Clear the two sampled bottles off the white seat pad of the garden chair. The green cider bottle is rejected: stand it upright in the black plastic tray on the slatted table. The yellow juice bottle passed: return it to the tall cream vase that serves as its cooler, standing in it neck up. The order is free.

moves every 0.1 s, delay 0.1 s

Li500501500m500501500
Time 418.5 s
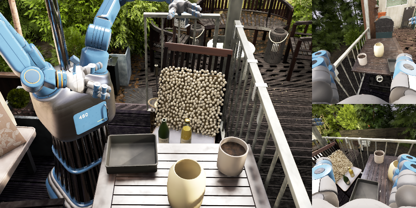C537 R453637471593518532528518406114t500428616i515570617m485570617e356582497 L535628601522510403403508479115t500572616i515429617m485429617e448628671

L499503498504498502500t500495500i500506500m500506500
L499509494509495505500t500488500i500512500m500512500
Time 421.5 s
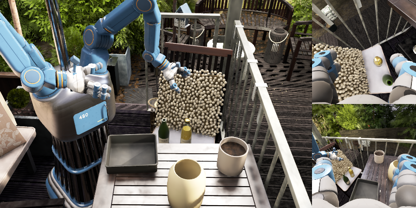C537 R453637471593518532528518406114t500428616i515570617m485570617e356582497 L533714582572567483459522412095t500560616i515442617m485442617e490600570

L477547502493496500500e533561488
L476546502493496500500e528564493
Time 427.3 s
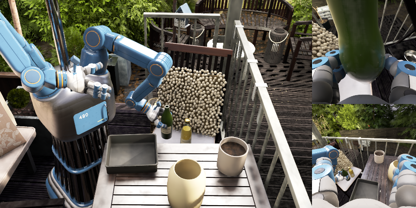C537 R453637471593518532528518406114t500428616i515570617m485570617e356582497 L515765569582550473468500405058t500541615i514461617m483461617e506673562

L511453474499515500500e497449484
L510454472499515500500e493447486
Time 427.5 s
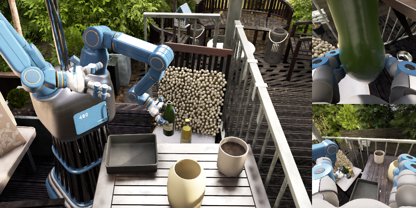C537 R453637471593518532529518406114t500428616i515570617m485570617e356582497 L518755563579550464458500409058t500541615i514461617m484460617e507661558

L509456469500516500500
L509456468500517499500
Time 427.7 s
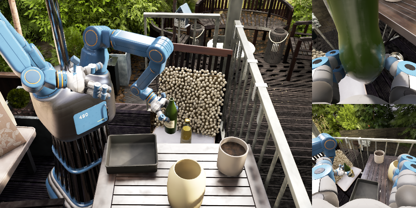C537 R453637471593518532528518406114t500428616i515570617m485570617e356582497 L520745557574550455448500415058t500541615i514461617m484460617e505650555

L507458466500517499500
L504459464500518500500e480451495
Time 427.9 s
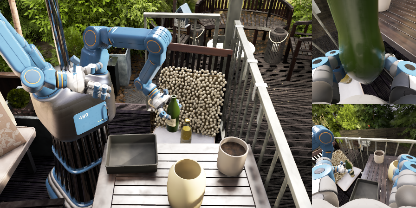C537 R453637471593518532528518406114t500428616i515570617m485570617e356582497 L522736550567550446437500422058t500541615i514461617m484460617e502637553

L502460462500518500500
L500462461500518500500
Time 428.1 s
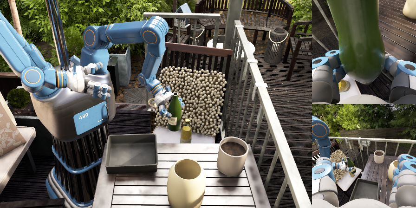C537 R453637471593518532529518406114t500428616i515570617m485570617e356582497 L523727542559550437427500432058t500541615i514461617m484460617e498626552

L496464460499518500500i502518495
L492466460499518499500e478467502
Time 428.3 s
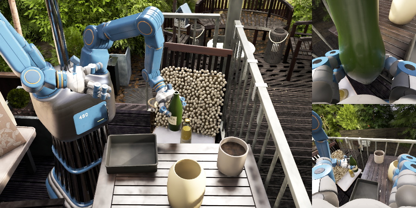C537 R453637471593518532528518406114t500428616i515570617m485570617e356582497 L523719533549551429418500443058t500541615i514461617m484460617e493616553

L486469458500517499500
L481472457500517500500
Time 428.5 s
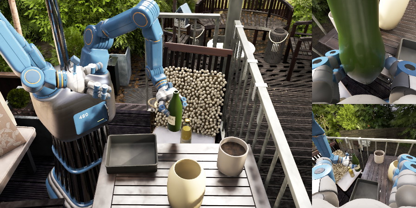C537 R453637471593518532528518406114t500428616i515570617m485570617e356582497 L521712524539550423411500455058t500541615i514461617m484460617e488609553

L476476458499517500500
L471482461500516500500e482488494
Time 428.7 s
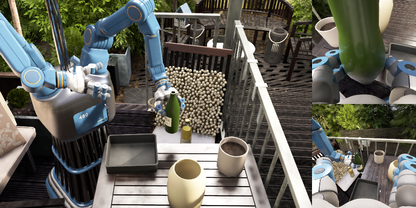C537 R453637471593518532528518406114t500428616i515570617m485570617e356582497 L517706514529550418406500467058t500541615i515461617m484460617e484603554

L464489463500515500500e482493489
L458496467500515500500e486499488
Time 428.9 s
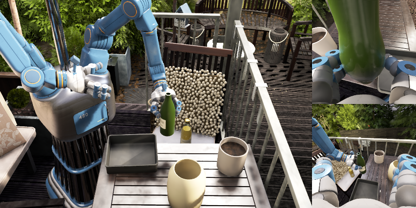C537 R453637471593518532528518406114t500428616i515570617m485570617e356582497 L511702505518550415402500479058t500541615i515461617m484460617e480600553

L455504474499514500500e489504484
L454511480499513500500e491510480
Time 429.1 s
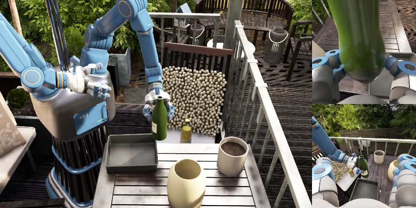C537 R453637471593518532528518406114t500428616i515570617m485570617e356582497 L502701497508551414400500491058t500541615i515461617m484460617e476600550

L455520487500512500500e494517477
L458525494500510500500
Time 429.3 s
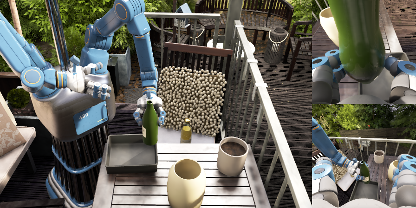C537 R453637471593518532528518406114t500428616i515570617m485570617e356582497 L492704492499550413400500501058t500541615i515461617m484460617e474602545

L466527500500507500500
L475525504500505500500
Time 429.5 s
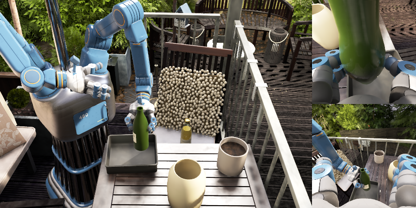C537 R453637471593518532528518406114t500428616i515570617m485570617e356582497 L482710490492550414400500509058t500541615i515461617m484460617e473607540

L483519505
L490513505e500515490
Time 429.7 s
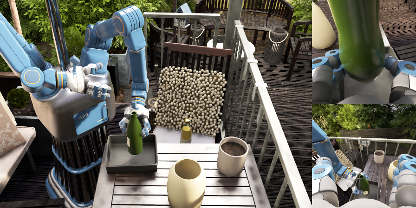C537 R453637471593518532528518406114t500428616i515570617m485570617e356582497 L476716491489550414401500513058t500541615i515461617m484460617e474612536

L495506504
hold
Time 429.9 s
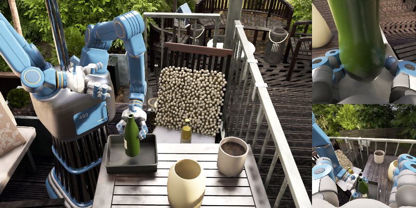C537 R453637471593518532528518406114t500428616i515570617m485570617e356582497 L474720492489550414401500513058t500541615i515461617m484460617e474616533

hold
Lm503519495
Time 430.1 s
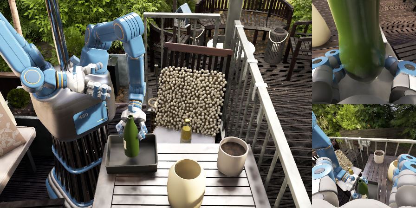C537 R453637471593518532528518406114t500428616i515570617m485570617e356582497 L473721492489550414401500513058t500541615i515461617m484460617e474616533

hold
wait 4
L499504501
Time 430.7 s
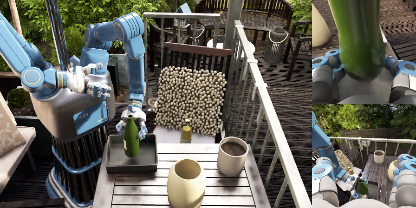C537 R453637471593518532528518406114t500428616i515570617m485570617e356582497 L474720492489550414401500513058t500541615i515461617m484460617e474616533

L499511501
L500512501
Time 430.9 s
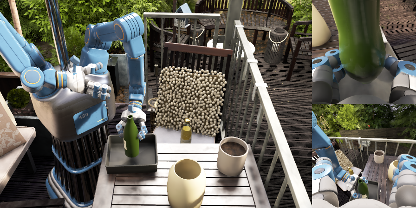C537 R453637471593518532528518406114t500428616i515570617m485570617e356582497 L473721492489550414401500513058t500541615i515462617m484460617e474617532

L499508501
R499499501 L499506501
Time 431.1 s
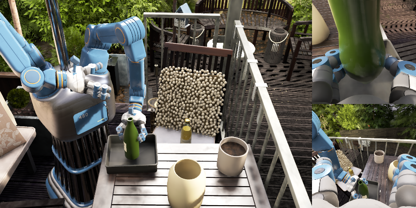C537 R453637471593518532528518406114t500428616i515570617m485570617e356582497 L473725492489550414401500513058t500541615i515462617m484460617e475620531

L499505501
L500502500
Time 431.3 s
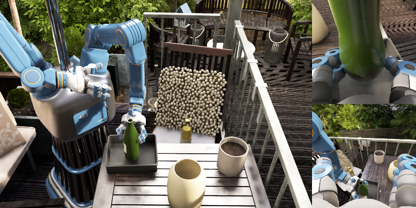C537 R453637471593518532528518406114t500428616i515570617m485570617e356582497 L473727492489550414401500513058t500541615i515462617m484460617e476622530

hold
hold
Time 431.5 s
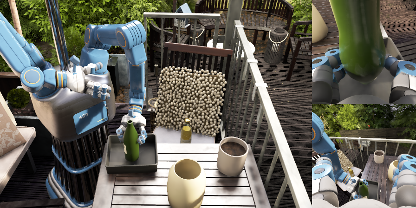C537 R453637471593518532528518406114t500428616i515570617m485570617e356582497 L473727492489550414401500513058t500541615i515462617m485460617e476623530

L500501501t500483496i501514497m502515497
Lt500494499i500505499m501505499
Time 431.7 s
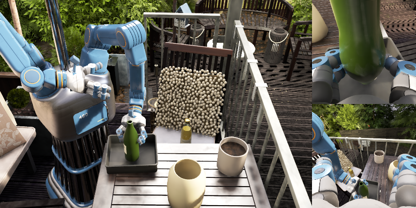C537 R453637471593518532528518406114t500428616i515570617m485570617e356582497 L473727492489550414401500513058t500541615i515462617m485460617e476623530

L500500501t500501500i499500500m499500500
L500500501t500501500i499499500m500499500
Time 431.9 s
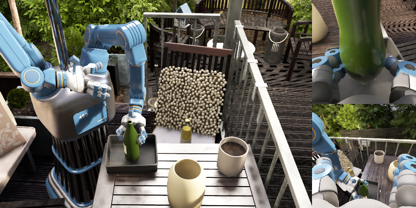C537 R453637471593518532528518406114t500428616i515570617m485570617e356582497 L473727492489550414401500513060t500543616i516461617m485459617e476623530

Lt500501500i500498500m500498500
Lt500502500i500498500m500498500
Lt500505500i500493500m500494500
Lt500512500i500488500m500489500
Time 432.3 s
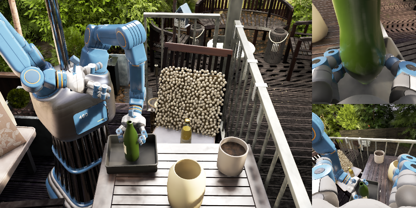C537 R453637471593518532528518406114t500428616i515570617m485570617e356582497 L473728492489550414401500513064t500545616i516459617m485458617e476623530

Li500488500m500489500
hold
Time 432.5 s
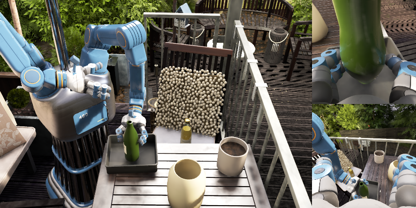C537 R453637471593518532528518406114t500428616i515570617m485570617e356582497 L473728492489550414401500513076t500551616i516452618m485452618e476623530

hold
hold
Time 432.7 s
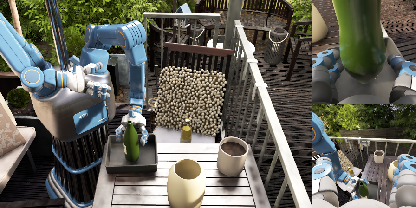C537 R453637471593518532528518406114t500428616i515570617m485570617e356582497 L473728492489550414401500513086t500556616i516447618m485447617e476623530

hold
Lm500499500
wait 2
L500498501
L501493504
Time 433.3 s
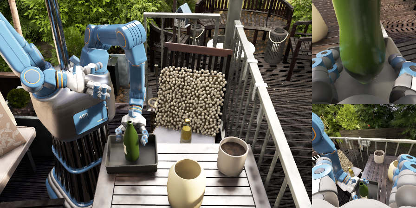C537 R453637471593518532528518406114t500428616i515570617m485570617e356582497 L473728492489550414401500513087t500556616i516446617m485446617e476623530

L502488508e498488505
L505482513e499482509
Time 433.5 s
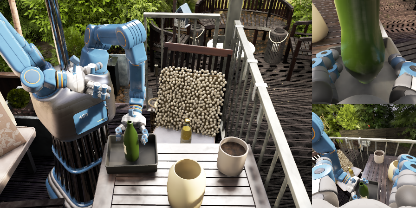C537 R453637471593518532528518406114t500428616i515570617m485570617e356582497 L473726493489550414401500513087t500556616i516446617m485446617e476622531

L508477518e503477516
L516474525e507474523
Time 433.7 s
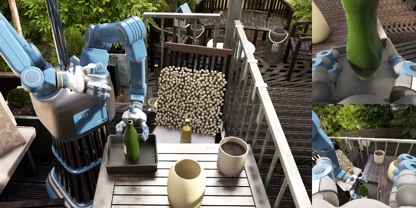C537 R453637471593518532528518406114t500428616i515570617m485570617e356582497 L474723496489550414401500513087t500556616i516446617m485446617e476619533

L524474531501498500500e510475528
L530479533501493501500e512479528
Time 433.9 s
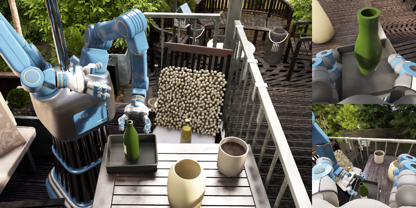C537 R453637471593518532529518406114t500428616i515570617m485570617e356582497 L478717501489550414401500513087t500556616i516446617m485446617e477613538

L534486534501488501500e512486526
L534494533502485502500e511492521
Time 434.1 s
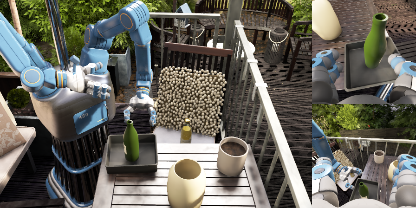C537 R453637471593518532529518406114t500428616i515570617m485570617e356582497 L485712508493551414400500508087t500556616i516446617m485446617e480608544

L533499531503483502500e511496517
L530503529503483502500e511500513
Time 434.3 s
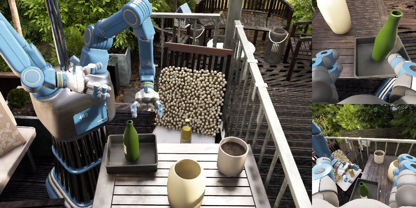C537 R453637471593518532528518406114t500428616i515570617m485570617e356582497 L492710516502552415400498497087t500556616i516446617m485446617e482606549

L528506527502483502500e511503510
L526508525502483501500e509505507
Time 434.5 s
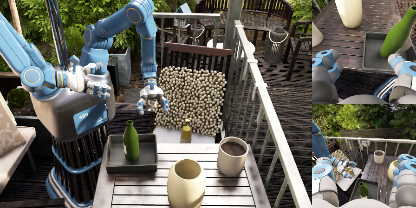C537 R453637471593518532529518406114t500428616i515570617m485570617e356582497 L499711522512554417401497483087t500556616i516446617m485446617e485606552

L524509525503483501500e508506505
L522510525503483502500e508506503
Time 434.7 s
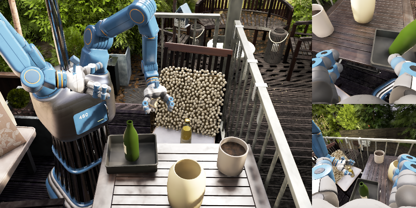C537 R453637471593518532528518406114t500428616i515570617m485570617e356582497 L505713528522556420405496470087t500556616i516446617m485446617e487607554

L521511524503483502500e508508502
L520512523503483502500e508509502
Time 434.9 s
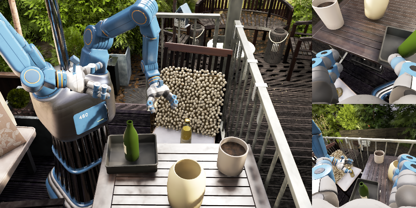C537 R453637471593518532528518406114t500428616i515570617m485570617e356582497 L510715534532558425409496458087t500556616i516446617m485446617e489608555

L519513523502483502500e508510501
L519514523502482502500e507511500
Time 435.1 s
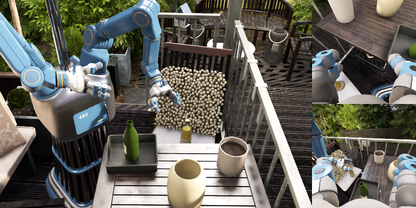C537 R453637471593518532528518406114t500428616i515570617m485570617e356582497 L515718539540560431416495447087t500556616i516446617m485446617e491610555

L518514523503483502500e506511499
L517515524503483502500
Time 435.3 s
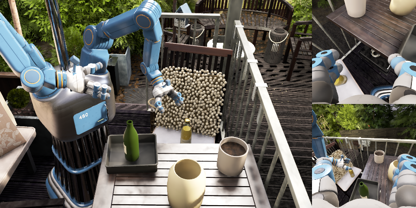C537 R453637471593518532528518406114t500428616i515570617m485570617e356582497 L519721544548562438424495435087t500556616i516446617m485446617e493613555

L517517525503483501500
L516519525503483501500
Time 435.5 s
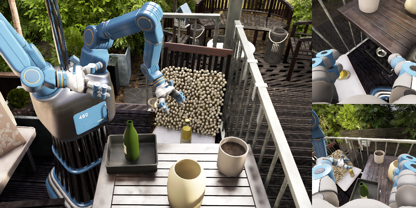C537 R453637471593518532528518406114t500428616i515570617m485570617e356582497 L523724549555564446433495426087t500556616i516446617m485446617e494616555

L515520526503483502500
L515522527503483502500e508520498
